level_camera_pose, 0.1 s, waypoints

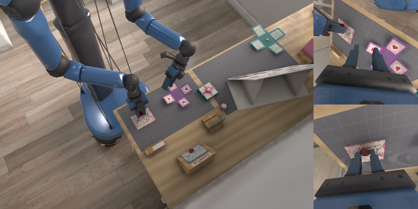R -54 1148 443, 17 94 -29, 86 0 51, 26. L 78 1080 567, -36 85 -39, 58 53 62, 37. Base. Camera 1181, 2 92 39, 100 -2 0
R486787361517594471586500551026 L519770392464585461558553562037 B500500500

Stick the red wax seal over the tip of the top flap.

R487789361518593469586500551024
